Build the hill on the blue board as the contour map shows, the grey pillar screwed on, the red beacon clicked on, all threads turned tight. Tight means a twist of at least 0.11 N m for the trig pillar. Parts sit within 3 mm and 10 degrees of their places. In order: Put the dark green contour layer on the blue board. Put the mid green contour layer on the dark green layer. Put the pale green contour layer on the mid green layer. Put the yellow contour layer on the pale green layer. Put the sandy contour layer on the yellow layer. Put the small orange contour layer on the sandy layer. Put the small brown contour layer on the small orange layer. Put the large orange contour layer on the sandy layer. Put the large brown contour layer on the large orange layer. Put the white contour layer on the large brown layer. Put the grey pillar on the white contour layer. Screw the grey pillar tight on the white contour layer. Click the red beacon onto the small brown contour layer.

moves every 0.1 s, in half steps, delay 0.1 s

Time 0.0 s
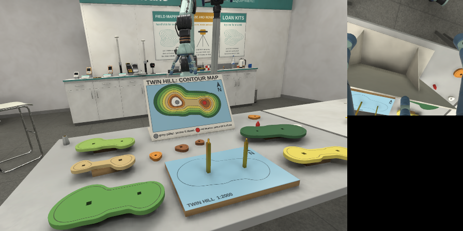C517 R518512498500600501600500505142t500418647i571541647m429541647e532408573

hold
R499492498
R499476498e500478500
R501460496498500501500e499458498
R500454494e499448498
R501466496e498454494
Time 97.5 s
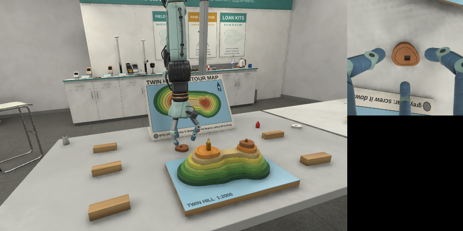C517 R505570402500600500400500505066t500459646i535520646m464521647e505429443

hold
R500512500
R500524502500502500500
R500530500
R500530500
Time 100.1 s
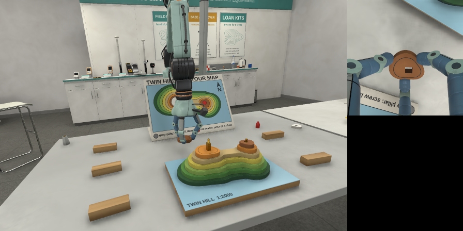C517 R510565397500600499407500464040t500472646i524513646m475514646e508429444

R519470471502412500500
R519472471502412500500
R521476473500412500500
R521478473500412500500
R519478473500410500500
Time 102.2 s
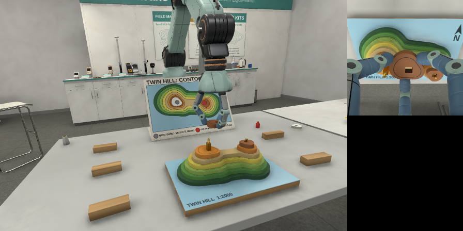C517 R529543370500600500597500474040t500472646i524513646m476514646e516432442

R489500482
R483502475500498500500
R481504473
R481504471
R481502471
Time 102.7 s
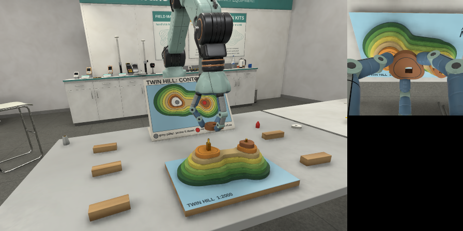C517 R525544364500600500597500475040t500472646i524513646m476514646e514437438

R481504473
R481506473
R483510477
R489512482498498500500
R496514490
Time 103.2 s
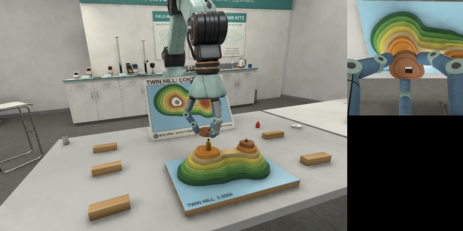C517 R520546357500600500597500475040t500472646i524513646m476514646e512443434

R498516496m518489492
R500520500
R500522500
R500524500
R500526500
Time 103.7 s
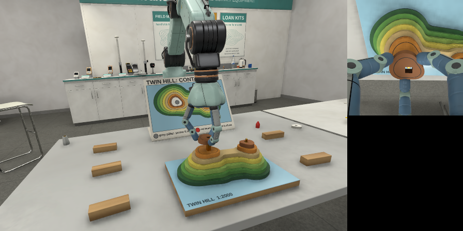C517 R520551356500600500597500476040t500472646i524513646m476514646e512446432

R500532502
R500538500
R500526500t500515494i483491492m517489492
R502506500500500500500t500508498i491497497m510494496
Ri491499497m509496497
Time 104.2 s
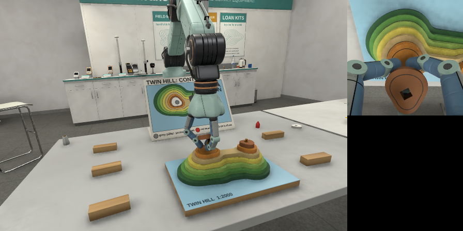C517 R520556357500600500597500476009t500488640i511502640m488505640e512449431

Rt500500501i494501499m507498498
Rt500497502i496502500m505499499
Rt500494504i500505503m500502502
Rt500493504i503506503m498503502
Rt500490504i506507504m493506504
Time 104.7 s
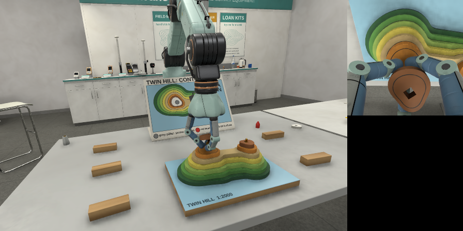C517 R520556357500600500597500476011t500486643i512503642m487506643e512449431

R502500498i506507503
R504498498t500495502i507508504m494504503
R504496500i505504502
R504496500t500498501i502501501
R504496500t500499500
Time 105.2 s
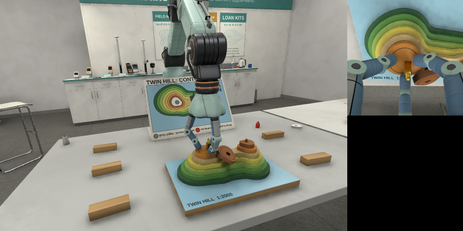C517 R521556356500600500597500476031t500477647i520512647m480511647e513449431

Rt500501500
Rt500501500
hold
hold
R500486500t500488500i510505500m490506500
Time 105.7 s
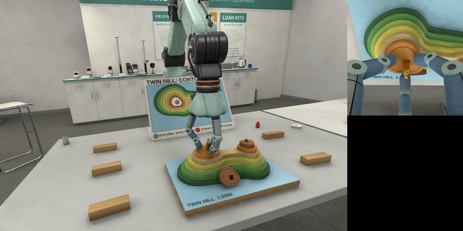C517 R521555356500600500597500476031t500477647i520512647m480512647e513448431

R500470500t500476500i520511500m480512500
R500464500t500477500i520511500m480511500
R500466498500504500500
R504468494500520500500
R510472488500538500500
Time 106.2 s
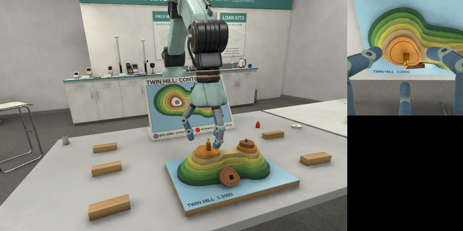C517 R521548356500600500596500473078t500453647i540523647m460523647e513444433

R515484481500552500500
R519494475500560500500
R521498473500568500500
R521500473500574498500
R521502473500578498500
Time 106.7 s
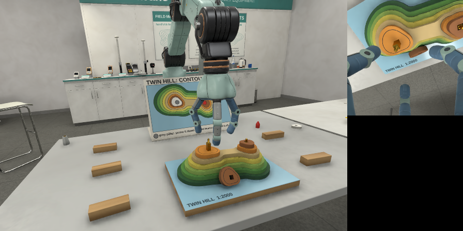C517 R526544350500600500568500426080t500452647i541524647m458524647e515451430

R521502473500580500500
R521502473500580500500
R521500471500582498500
R519504473500580498500
R517510475500576500500
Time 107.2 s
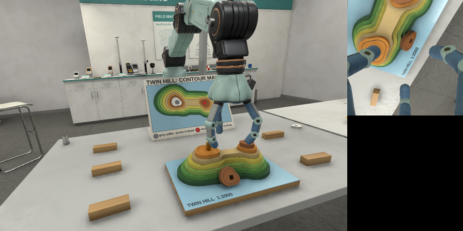C517 R532544343500600500498500400080t500452647i541524647m458524647e518464426

R513518481500572500500
R510528488498570500500
R504532494498562500500
R502532498500552500500
R500530500500534498500
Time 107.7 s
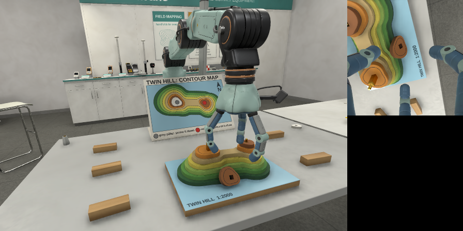C517 R534551339500600500438500421080t500452647i541524647m458524647e519476424

R500528500500516500500
R500516500
R500508500
hold
hold
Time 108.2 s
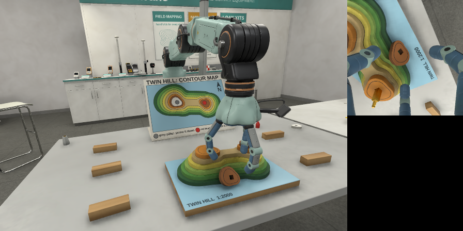C517 R534556339500600500430500429080t500452647i541524647m458524647e519478423

hold
R502512496500498498500t500501500i499500500m501500500
R502526492500496498500t500507499i491495499m509495499
R500532488498494498500t500501500i499499500m501500500
R500532490496492498500t500510499i488493498m512493498
R500532494496492498500t500498500i503502500m498502500
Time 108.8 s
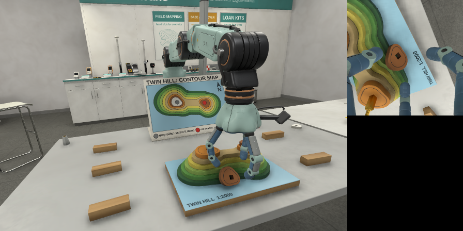C517 R534561337501600499432500427071t500455647i537521647m462522647e519486422

R500532496t500498500m497502500
R500530498498498500500
R500526500
R500522502500498500500
R500520502
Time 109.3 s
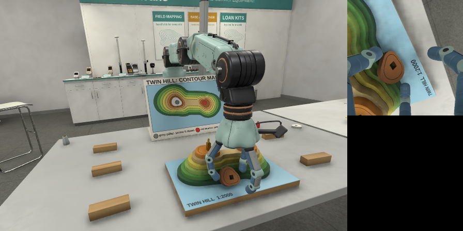C517 R534569337502600498435499424075t500455646i539523647m461523646e519490422

R500512502
hold
hold
hold
R500502500
hold
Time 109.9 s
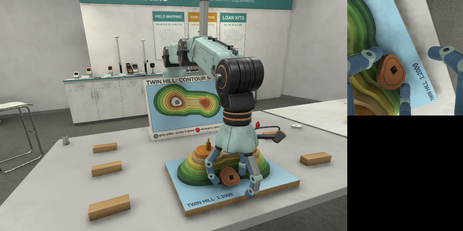C517 R534571337502600498435500424075t500455646i539523647m461523646e519490422

hold
hold
Rt500508500m505497500
hold
Rt500508500m505497500
Rt500507500m505497500
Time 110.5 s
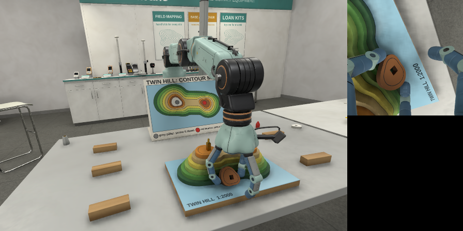C517 R534571337502600498435500424067t500462647i539523647m465520647e519490422

Rt500506500m505497500
Rt500507500
Rt500508499m504496500
Rt500508498m505494499
Rt500508498m505493499
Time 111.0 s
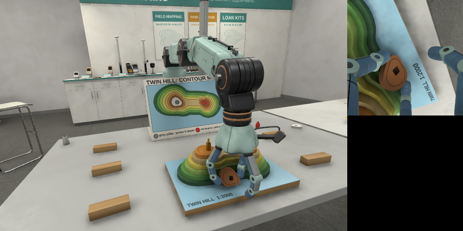C517 R534571337502600498435500424063t500467647i539523647m466521647e519490422

Rt500506497m505491498
Rt500505497m504491498
hold
hold
hold
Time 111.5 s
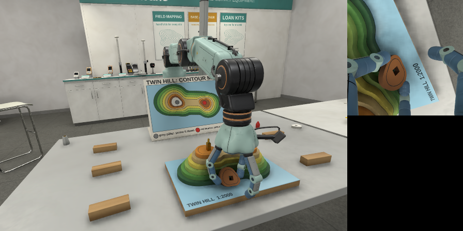C517 R534571337502600498435500424063t500467645i539523647m465519647e519490422

R500490498
R500478500
R500468500
R500466500t500497502m507501500
R500468500m507502500
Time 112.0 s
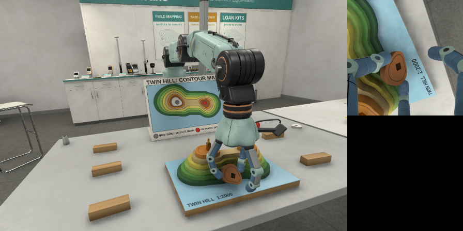C517 R534565337502600498435499424061t500468645i539523647m467517647e519485423

R500472500t500497502m507502500
R500482500t500498502m506500500
Rm504498500
Rt500501500m500497500
Rt500502499m497498500
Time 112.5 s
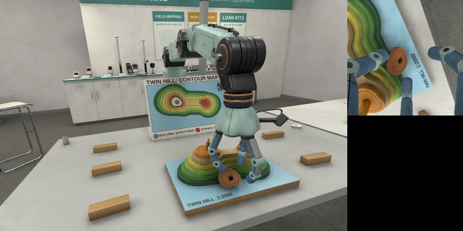C517 R534561337502600498435499424059t500464648i539523647m475518647e519482423

Rt500502498m496499500
hold
R496502498498502500500t500496499i494496500m494503500
R488504492494504500500
R479504487490506498500i495497500
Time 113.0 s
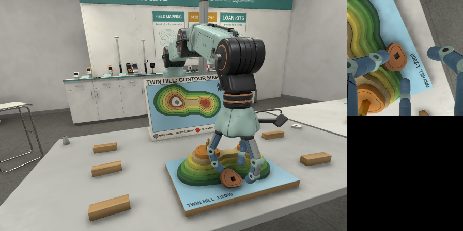C517 R533562336502600496434498425061t500463646i536520647m468519647e518480423

R475508483486508499500
R477510483484508499500
R482516489486506499500
R488514492490506498500
R496510496
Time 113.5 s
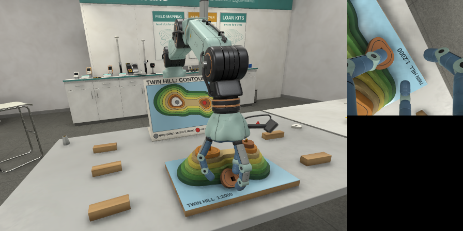C517 R528565333502599484429491430062t500462646i534519647m466520647e516473423

R500502498498500500500
hold
hold
R500506502
R498512502
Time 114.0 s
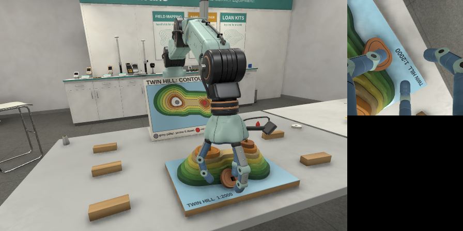C517 R528566333502599483429490430062t500462646i534519647m466520647e516472423

R498514502
R500514502
R500512500
R502510498
R502508494
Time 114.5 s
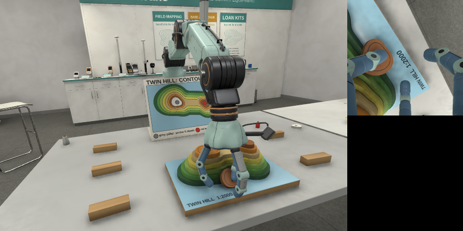C517 R528569333502599483429490430062t500462646i534519647m466520647e516475423

R504506490
R503508486t500499501
R503510486
R502512488
R502514490
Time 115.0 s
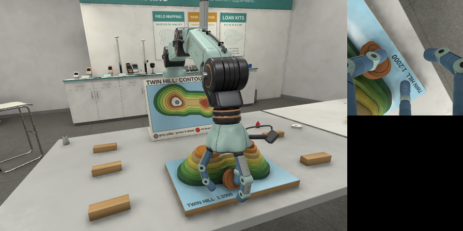C517 R528571330503599484429491430062t500461647i534519647m466520647e516483422

hold
R502500498
hold
hold
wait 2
R500488498t500506500i496498500m505497500
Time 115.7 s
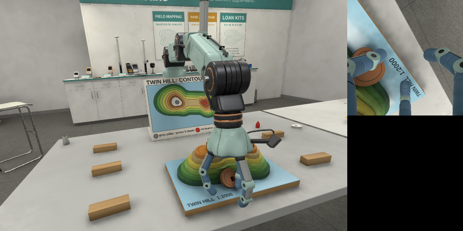C517 R529571329502599483429490430062t500461647i534519647m466520647e516485422

R500474498
R500468502502500500500i496498500
R502470506506500500500t500504499i495497499m504497499
R505478514508500502500t500501500i498499500m501499500
R507484520510500502500
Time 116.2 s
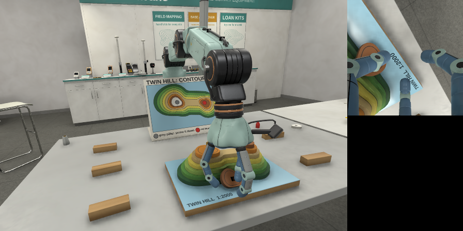C517 R529564330502599487429492430048t500468647i528516646m472516646e516482422

R509490526512500502500t500499500
R511496528512502502500
R511500530510502502500
R509500530510500502500
R507504526510500502500
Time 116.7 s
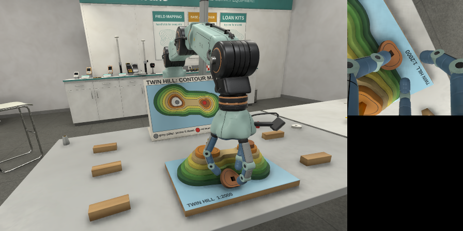C517 R532563337501600495429497430050t500467647i528516647m472516647e518478423

R507508520508500502500
hold
R502502504
hold
hold
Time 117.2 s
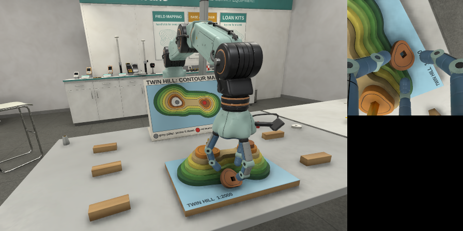C517 R533564341500600500429500430050t500467647i528516647m472516647e519477423

R500506500
R500514500
R500516500
R500516500
R500514498
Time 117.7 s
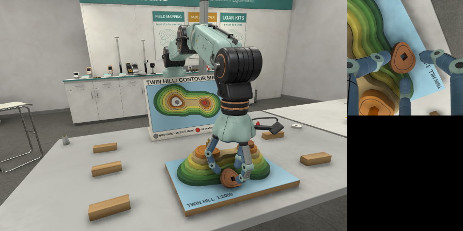C517 R533566341500600500429500430050t500467647i528516647m472516647e519480423

R500514496
R502514494
R502512492
R504512490
R504512488498500498500
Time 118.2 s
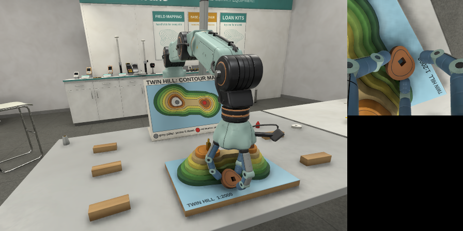C517 R533570339500600500429500430050t500467647i528516647m472516647e519488422

R504510488496500498500
R502508488494500498500
R502512490494500500500
R502512492496500500500
R502508496
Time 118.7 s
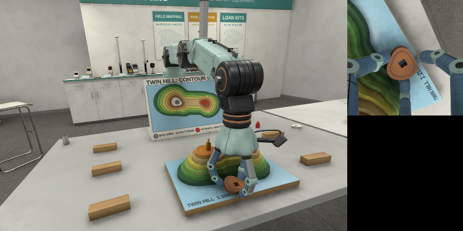C517 R534573336501600496429498430050t500467647i528516647m472516647e519493422

hold
hold
R498502504
R496504508502498500500
hold
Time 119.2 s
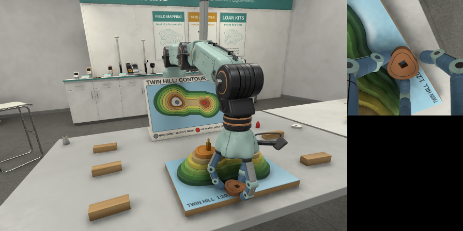C517 R534574336501600496429498430050t500467647i528516647m472516647e519491422

hold
hold
R500504500
hold
R500506500m498500500
hold
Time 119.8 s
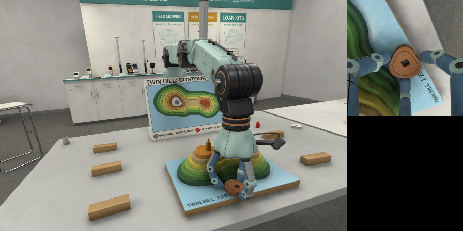C517 R534574337501600497429498429049t500467647i528516647m473516646e519492422

hold
Rt500504500i491495500m507495501
Rm508495501
Rt500505500i495497500m504498500
Rt500502500i497498499m503498499
